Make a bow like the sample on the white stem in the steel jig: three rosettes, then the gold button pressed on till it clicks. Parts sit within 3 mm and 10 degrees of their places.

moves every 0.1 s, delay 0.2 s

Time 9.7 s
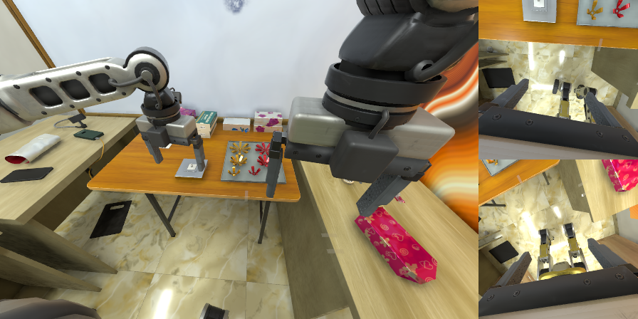C541 R524548285500600500597500476110e594508277 L460571329500600500597500476110e394527301

hold
B502500504
B507500513
B514500526
B521501539
L499501501 B527501551
R499500501 B533502560
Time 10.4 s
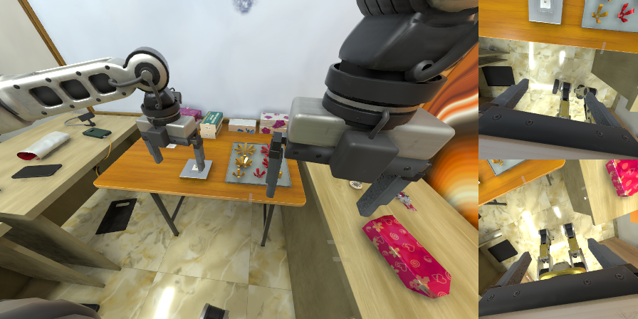C540 R525546284500600500598500478110e596505275 L460569326500600500598500478110e395525298

L499500500 B537502568
B539503573
B540503576
B541503577
B540503575
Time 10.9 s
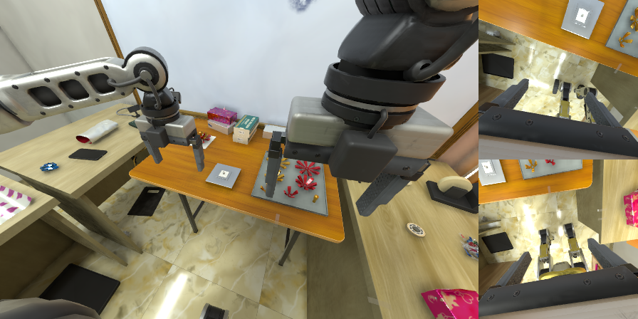C541 R522548289500600500598500482110e593508284 L455571328500600500598500482110e391527297

B537502570
B533502563
B529502555
B524501545
B517500533
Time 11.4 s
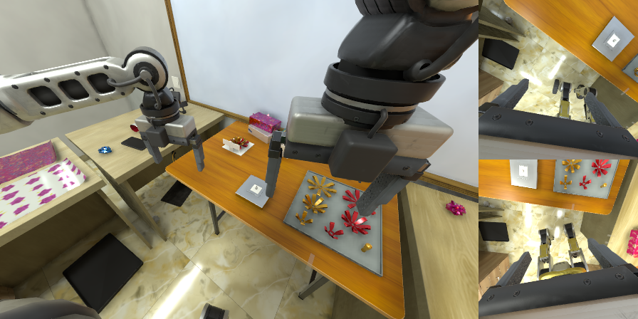C541 R525548284500600500598500478110e596507273 L460571326500600500598500478110e396527297

B510500519
L501500499
R500500499 L501500500
hold
hold
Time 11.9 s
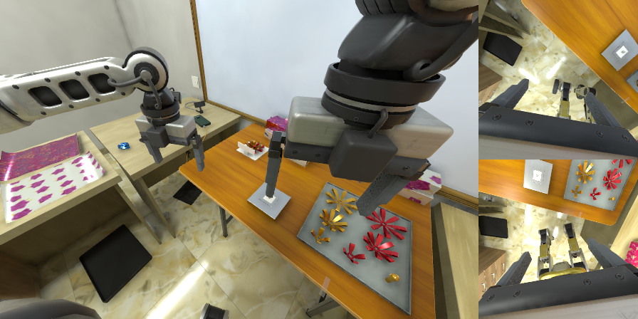C540 R527546287500600500597500475110e597505277 L463569331500600500597500475110e397525304

hold
R508505503500500500460
R517511507500501500460
R528519512500502500460
R535524515500502500460
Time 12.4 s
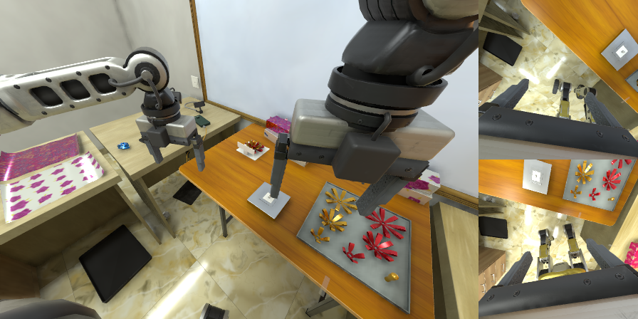C540 R530548288500600500597500474074e600507276 L463568331500600500597500475110e397525305

R541527517500502500460
R543528519500503500486
R543529519500503500500
R543529519500503499500e522519475
R544529519500503499500e518516476
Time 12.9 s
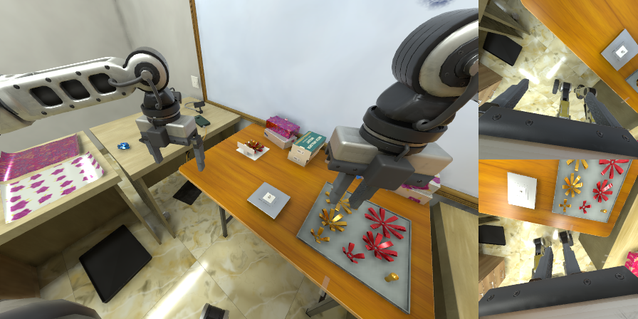C540 R551562297499600500595501470021e614520265 L463568331500600500597500475110e397525304

R544529519500503499500e515515478
R544529519501503500500e513513478
R543529519501503500500
R543529519
R543528519500502499500
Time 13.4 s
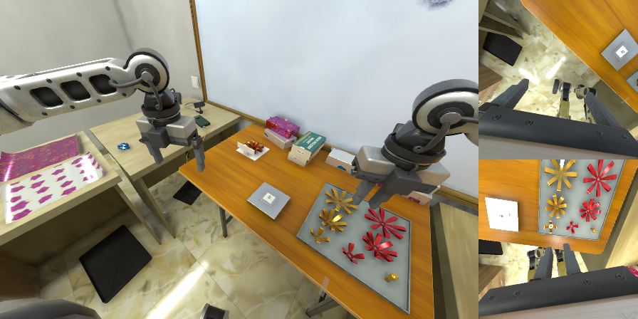C540 R575578307499600500594500465021e622529253 L463569331500600500597500475110e397525304

R544529519500503499500
R543529519501503500500
R543529519501503500500
R543528519501503500500
R543528520500503500500
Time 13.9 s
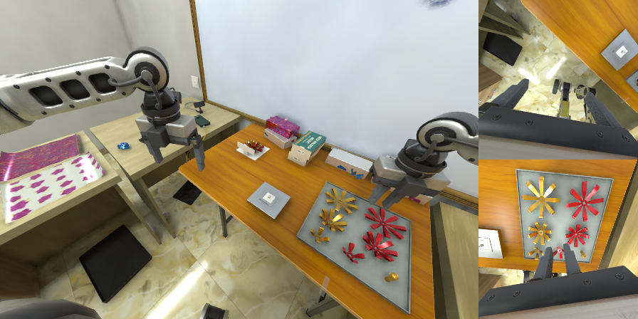C540 R598593317500600500592500460021e623534250 L463568331500600500597500475110e397525304

R543529520500503500500
R541528519501503499500
R538526518501502499500
R531524515501502500500
R522523511
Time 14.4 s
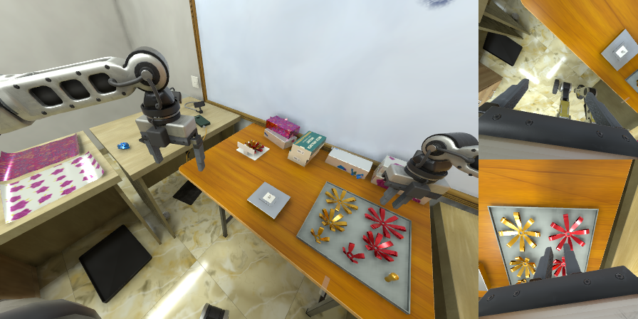C540 R619607325500600500590500456021e621539254 L463568331500600500597500475110e397525304

R511518507
R503513504
R500507502
hold
hold
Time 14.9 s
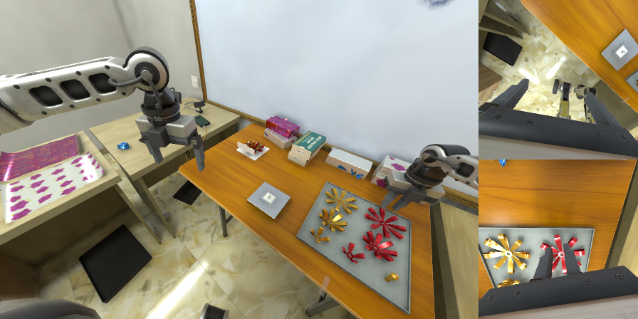C540 R627617329500600500589500455021e617544260 L463568331500600500597500475110e397525304

hold
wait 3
R501503502500501500500
R502507503
R502512502
R501513501
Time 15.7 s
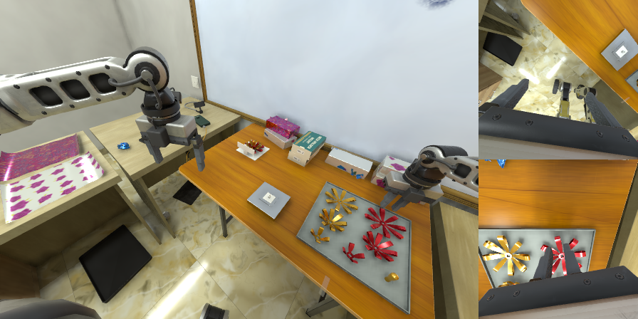C540 R628619330500600500589500454021e616545261 L463568331500600500597500475110e397525305

R500514500
R500514500
R500512500
R500509500
hold
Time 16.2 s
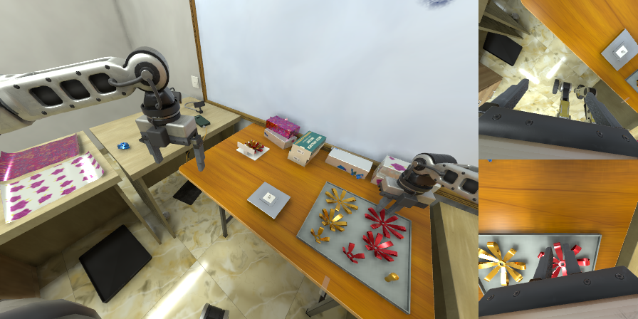C540 R628626330500600500589500454021e614548263 L463568331500600500597500475110e397525305

R500501500
hold
hold
R500500500500500500486
hold
hold
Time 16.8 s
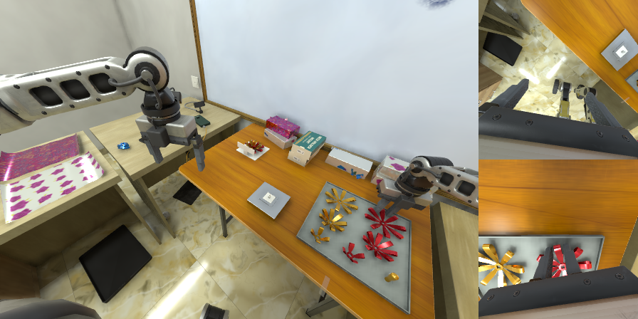C540 R628627330500600500589500454021e613549263 L463568331500600500597500475110e397525304

hold
R500494500
R500485500
R497473501
R492462502500501500500
R480463505500502500500
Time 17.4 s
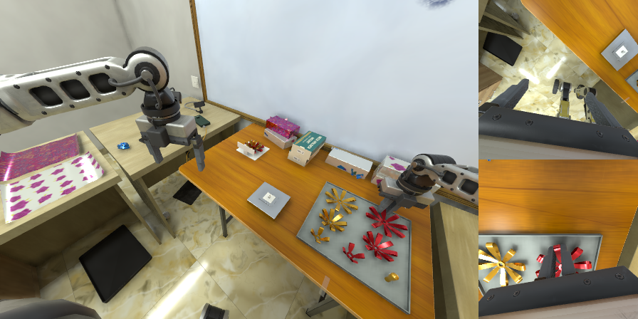C540 R628623330500600500589500454011e615546262 L463568331500600500597500475110e397525304

R463477509499503500500
R450491512499504500500e493492512
R446497514500504500500e489497517
R445499514500504500500e486500518
R445501513500504501500
